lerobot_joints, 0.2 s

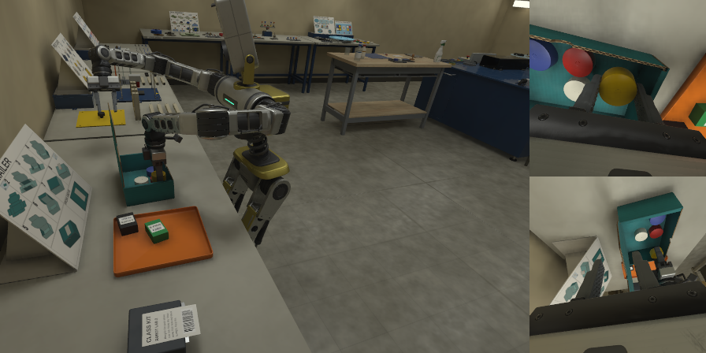R joints 103 53 -88 79 119 -85 -54, 517 -236 246, 8 49 -87, -99 13 -2, 44. L joints 102 20 -110 99 -81 73 -112, 421 45 75, 0 0 -100, 12 99 0, 50. Torso joints 407. Base. Camera 708 1100 708, -51 -70 -50, -83 54 9
{"right_j1.pos": 103.0, "right_j2.pos": 52.7, "right_j3.pos": -87.7, "right_j4.pos": 78.8, "right_j5.pos": 119.0, "right_j6.pos": -85.4, "right_j7.pos": -53.9, "right_grip.pos": 40, "left_j1.pos": 101.9, "left_j2.pos": 20.3, "left_j3.pos": -109.6, "left_j4.pos": 98.6, "left_j5.pos": -80.8, "left_j6.pos": 73.2, "left_j7.pos": -111.9, "left_grip.pos": 45, "t1.pos": 407.5, "forward.pos": 0.0, "left.pos": 0.0, "turn_left.pos": 0.0}

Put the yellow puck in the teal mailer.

{"right_j1.pos": 102.9, "right_j2.pos": 52.7, "right_j3.pos": -87.7, "right_j4.pos": 78.8, "right_j5.pos": 119.0, "right_j6.pos": -85.3, "right_j7.pos": -53.9, "right_grip.pos": 40, "left_j1.pos": 99.0, "left_j2.pos": 19.2, "left_j3.pos": -112.7, "left_j4.pos": 97.8, "left_j5.pos": -83.9, "left_j6.pos": 69.3, "left_j7.pos": -111.1, "left_grip.pos": 41, "t1.pos": 408.2, "forward.pos": -0.2, "left.pos": 0.0, "turn_left.pos": 0.0}
